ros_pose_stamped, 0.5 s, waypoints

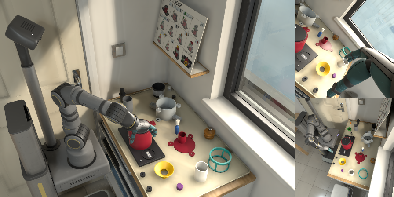R 281 -272 308, 0 0 -100, 100 0 0, 81, tips 13 -10 103, 18 89 104, 3 90 105. Base. Camera -72 -1032 1177, 35 70 -62, 89 -45 0
pose: {position: {x: 0.2812, y: -0.2725, z: 0.3078}, orientation: {x: 0.707, y: 0.707, z: 0.000, w: 0.001}}
gripper: {position: 0.0806}
thumb: {thumb_x: 0.0126, thumb_y: -0.0103, thumb_z: 0.1033}
index: {index_x: 0.0178, index_y: 0.0890, index_z: 0.1043}
middle: {middle_x: 0.0034, middle_y: 0.0896, middle_z: 0.1053}
base: {forward: 0.0000, left: 0.0000, turn_left: 0.000}

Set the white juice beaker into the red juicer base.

pose: {position: {x: 0.2814, y: -0.2721, z: 0.2501}, orientation: {x: 0.707, y: 0.707, z: 0.000, w: 0.000}}
base: {forward: -0.0002, left: 0.0000, turn_left: 0.000}
